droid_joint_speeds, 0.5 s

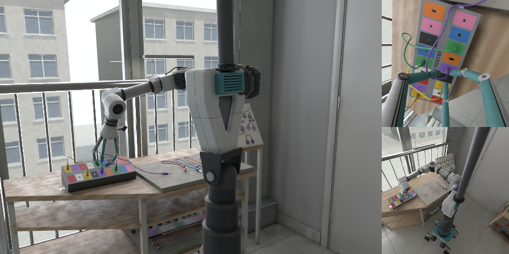R joints 95 13 -104 84 -108 69 106, 614 85 109, 37 4 -93, -82 48 -31, 26, tips 0 -20 200, 17 10 199, -17 10 200. Torso joints 344. Base. Camera -628 870 533, 65 -74 -18, -75 -66 -1

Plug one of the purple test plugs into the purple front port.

[0.13, 0.02, 0.09, -0.22, 0.56, 0.62, -0.59, 0.85, 0.000, 0.002, 0.000, 0.000, 0.000, 0.000, 0.000, 0.000, 0.000, 0.000, 0.000, 0.000, 0.000]
